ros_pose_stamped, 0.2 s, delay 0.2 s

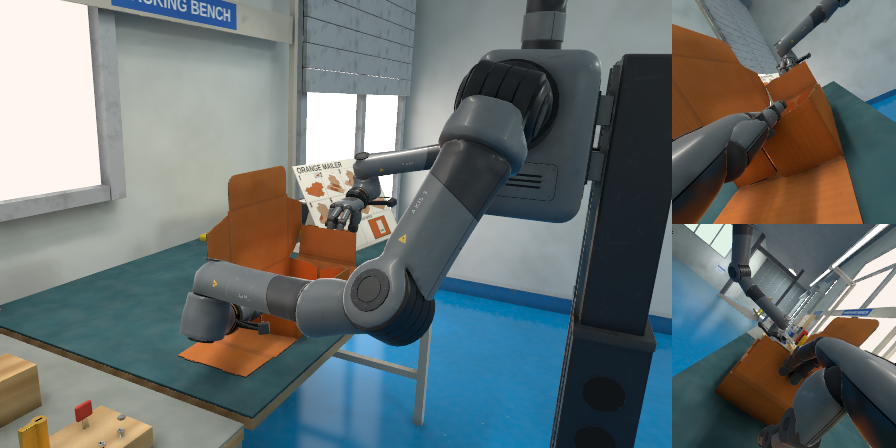R 487 -240 935, 2 51 -86, 5 86 51, 65, tips 17 6 123, 27 88 125, 6 87 124, -13 40 67. L 498 111 831, -2 -54 -84, -28 81 -52, 28, tips 60 -102 74, 33 -140 100, 6 -153 101, -22 -142 98. Base. Camera -16 931 1299, 39 -89 -24, -91 -41 4
right_pose: {position: {x: 0.4872, y: -0.2402, z: 0.9351}, orientation: {x: 0.029, y: 0.963, z: 0.266, w: 0.005}}
right_gripper: {position: 0.0647}
right_thumb: {thumb_x: 0.0172, thumb_y: 0.0060, thumb_z: 0.1234}
right_index: {index_x: 0.0273, index_y: 0.0876, index_z: 0.1247}
right_middle: {middle_x: 0.0056, middle_y: 0.0869, middle_z: 0.1244}
right_ring: {ring_x: -0.0131, ring_y: 0.0405, ring_z: 0.0667}
left_pose: {position: {x: 0.4982, y: 0.1112, z: 0.8306}, orientation: {x: 0.134, y: -0.950, z: 0.279, w: 0.050}}
left_gripper: {position: 0.0277}
left_thumb: {thumb_x: 0.0603, thumb_y: -0.1024, thumb_z: 0.0737}
left_index: {index_x: 0.0330, index_y: -0.1401, index_z: 0.1000}
left_middle: {middle_x: 0.0056, middle_y: -0.1531, middle_z: 0.1013}
left_ring: {ring_x: -0.0217, ring_y: -0.1423, ring_z: 0.0983}
base: {forward: 0.0000, left: 0.0000, turn_left: 0.000}

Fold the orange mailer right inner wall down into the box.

right_pose: {position: {x: 0.4905, y: -0.1835, z: 0.9333}, orientation: {x: 0.027, y: 0.942, z: 0.334, w: 0.007}}
right_gripper: {position: 0.0643}
right_thumb: {thumb_x: 0.0171, thumb_y: 0.0067, thumb_z: 0.1231}
right_index: {index_x: 0.0272, index_y: 0.0874, index_z: 0.1247}
right_middle: {middle_x: 0.0056, middle_y: 0.0879, middle_z: 0.1243}
left_pose: {position: {x: 0.4983, y: 0.1128, z: 0.8225}, orientation: {x: 0.140, y: -0.950, z: 0.272, w: 0.062}}
left_gripper: {position: 0.0268}
left_thumb: {thumb_x: 0.0575, thumb_y: -0.1031, thumb_z: 0.0740}
left_index: {index_x: 0.0337, index_y: -0.1423, index_z: 0.0970}
left_middle: {middle_x: 0.0056, middle_y: -0.1525, middle_z: 0.1012}
left_ring: {ring_x: -0.0207, ring_y: -0.1378, ring_z: 0.1030}
